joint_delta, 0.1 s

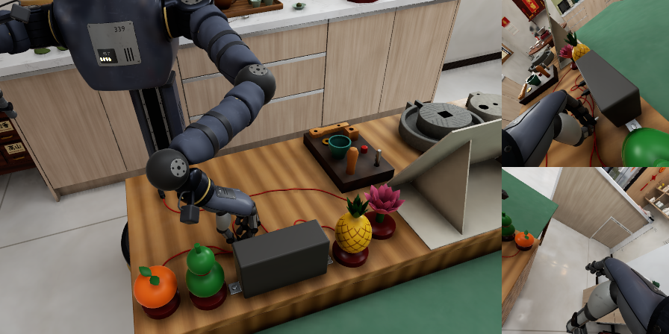R joints 98 30 -70 102 -114 99 -115, 558 -88 298, 0 0 -100, 100 0 0, 96, tips 15 -12 123, 21 106 124, 4 106 125, -13 107 122, -28 104 102. L joints 73 31 -76 66 46 -113 136, 624 330 43, 9 2 -100, 28 -96 0, 7, tips 15 -35 124, 21 -58 125, 4 -57 126, -13 -51 122, -28 -53 109. Torso joints 677. Base. Camera 1112 387 629, -78 -4 -63, 1 100 -7

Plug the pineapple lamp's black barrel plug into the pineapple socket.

L507488497468493517474493t501481493i499512495m501508497l500499500 B500500500
